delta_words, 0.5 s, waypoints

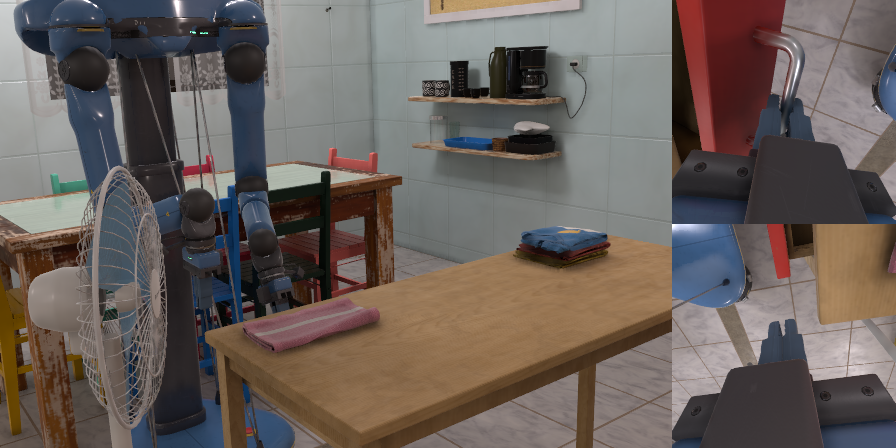R -317 517 1546, -2 100 3, 58 3 -82, 5. L -153 650 1711, 23 91 -33, -53 41 74, 12. Base. Camera 1348, -1 22 98, 100 4 0

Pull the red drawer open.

R left 1 up 1 away 1 tipaway 0 open 3 L left 68 down 1 away 99 tipaway 9 tipleft 6 close 12 B500500500
